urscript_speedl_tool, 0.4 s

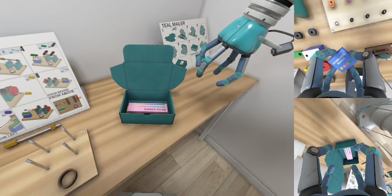R 179 152 270, -29 95 12, -85 -20 -49, 69, tips 0 -41 123, 41 0 123, 0 41 123, -41 0 123. L -769 253 -110, 1 100 -1, -41 -1 -91, 44, tips 0 27 123, 29 0 123, 0 -31 123, -29 0 123. Base. Head 1 43. Camera 1169, 0 69 73, 100 0 0

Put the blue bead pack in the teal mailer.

speedl(in_tool([0.000, 0.000, 0.000, 0.00, 0.00, 0.00]), a=5) # right
rq_move(114) # right
set_thumb([0.000, 0.000, 0.000]) # right
set_index([0.000, 0.000, 0.000]) # right
set_middle([0.000, 0.000, 0.000]) # right
set_ring([0.000, 0.000, 0.000]) # right
speedl(in_tool([0.001, 0.000, -0.046, 0.00, 0.00, 0.00]), a=5) # left
rq_move(195) # left
set_thumb([0.000, 0.000, 0.000]) # left
set_index([0.000, 0.000, 0.000]) # left
set_middle([0.000, 0.000, 0.000]) # left
set_ring([0.000, 0.000, 0.000]) # left
set_base([0.000, 0.000, 0.000])
set_head([0.00, 0.00])
